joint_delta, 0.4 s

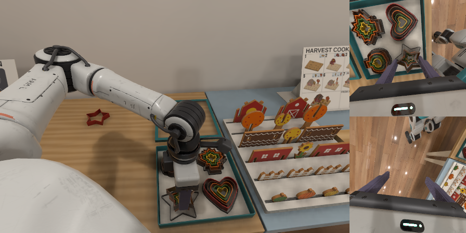R joints 156 77 -119 118 -61 115 -103, 300 -369 324, 0 0 -100, 56 83 0, 128. L joints 87 54 -99 131 -99 82 34, 328 194 58, -1 0 -100, -69 -72 1, 74. Torso joints 399. Base. Head 40 40. Camera 135 55 527, 58 49 -64, 65 -76 0

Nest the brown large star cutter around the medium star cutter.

L495501496502488498503492 B500500500 E500500
